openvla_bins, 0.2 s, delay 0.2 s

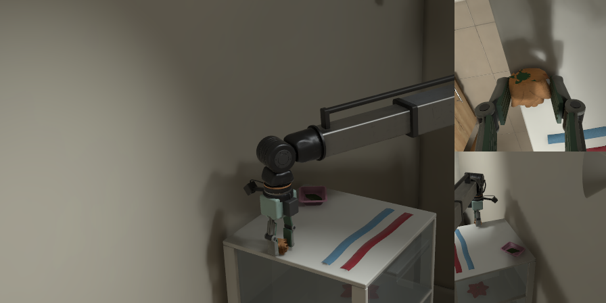R 126 218 1633, 8 93 36, 71 -30 63, 42. Camera 1708, -7 -93 -36

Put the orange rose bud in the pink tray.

129 111 127 128 126 127 112
